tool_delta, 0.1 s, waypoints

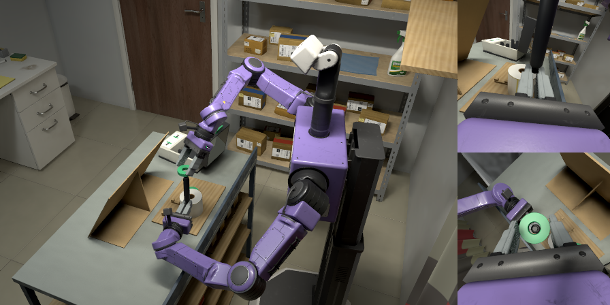R -150 919 1106, -48 78 -40, -59 5 81, 57. L -152 1084 1093, 27 0 96, 96 0 -27, 11. Base. Camera 1222, 0 61 79, 100 0 0

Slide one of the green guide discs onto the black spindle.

R484501519500500500490 L500499500500500500489
